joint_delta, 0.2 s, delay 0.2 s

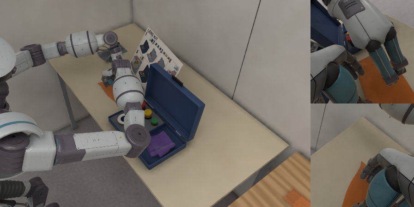R joints 94 18 -72 89 79 -65 -24, 706 176 64, 3 -1 -100, 4 100 -1, 64, tips 21 16 153, 30 100 155, 6 100 154. L joints 90 40 -57 76 99 -82 -64, 790 204 61, -4 0 -100, 4 100 0, 64, tips 21 -16 153, 30 -100 154, 5 -100 154. Torso joints 415. Base. Camera 63 -968 1263, 46 53 -72, 77 -64 2

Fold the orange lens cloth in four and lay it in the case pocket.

R497483496484491506501501t500500500i500500500m500500500 L494491498506492510508501t500500500i500500500m500500500 B500500500
